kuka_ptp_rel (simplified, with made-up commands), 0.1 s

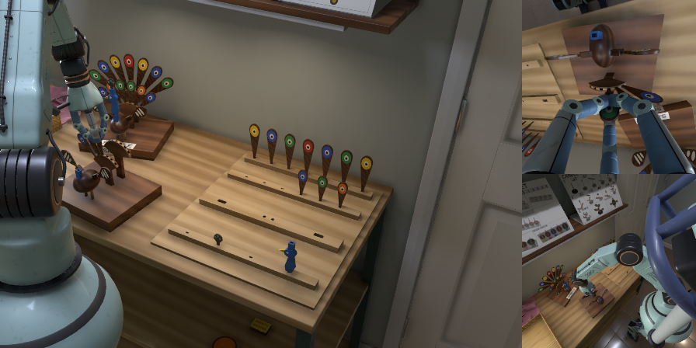R joints -36 35 98 -16 50 -4, 423 263 174, 2 -19 -98, 63 77 -14, 0, tips 0 -7 145, 6 1 145, -8 6 147. Torso joints 314. Base. Camera -496 -694 919, 74 38 -56, 47 -88 3

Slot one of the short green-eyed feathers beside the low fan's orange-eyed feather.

PTP_REL {A1 0.07, A2 0.17, A3 -0.02, A4 -0.04, A5 -0.15, A6 -0.02}
GRIP(23.7)
